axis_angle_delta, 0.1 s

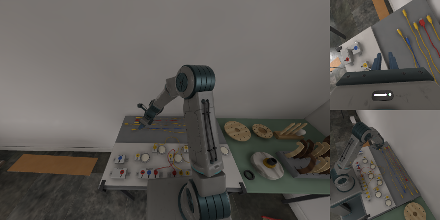R 499 280 156, 1 53 -85, 89 -39 -23, 20. Base. Camera 5 144 784, 72 -5 -69, -7 -100 0

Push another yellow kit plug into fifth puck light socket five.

position: 3.0 2.9 -1.7; rotation: 0.55 -0.64 0.54 10.1
base: 0.0 0.0 0.0
